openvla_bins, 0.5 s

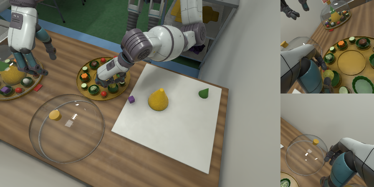R -327 -107 498, -3 50 87, -27 83 -49, 48, tips 21 24 153, 34 92 155, 9 92 154. L -132 -43 673, -3 49 87, 95 -26 17, 13, tips 25 -34 133, 26 -80 135, 9 -56 78. Base. Camera 624, 3 -50 -87

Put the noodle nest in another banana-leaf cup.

128 128 128 128 128 128 103 128 128 128 128 128 128 128 128 128 126 134 139 129 129 128 0 128 128 128 128 128 128 128 128 128 128 128 128
